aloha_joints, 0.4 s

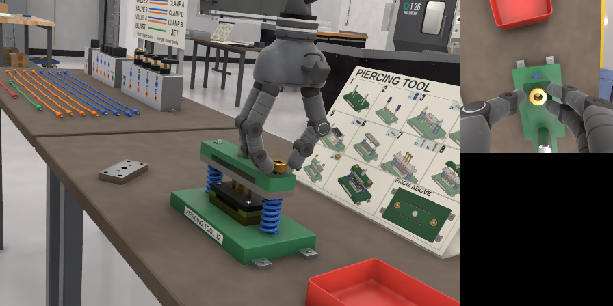R joints 123 40 -128 95 -73 23 -38, 817 -348 153, 0 0 -100, -100 4 0, 33, tips 0 -28 177, 15 27 178, -15 27 178. Torso joints 674. Base. Camera 427 -1002 360, 41 87 -27, 91 -40 10
[2.155, 0.707, -2.232, 1.662, -1.271, 0.403, -0.655, 0.21, 0.000, -0.028, 0.177, 0.015, 0.027, 0.178, -0.015, 0.027, 0.178, 0.674, 0.000, 0.000, 0.000]

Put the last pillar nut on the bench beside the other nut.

[2.104, 0.734, -2.141, 1.650, -1.340, 0.367, 0.129, 0.21, 0.000, -0.028, 0.177, 0.015, 0.027, 0.179, -0.015, 0.027, 0.178, 0.674, 0.000, 0.000, 0.000]
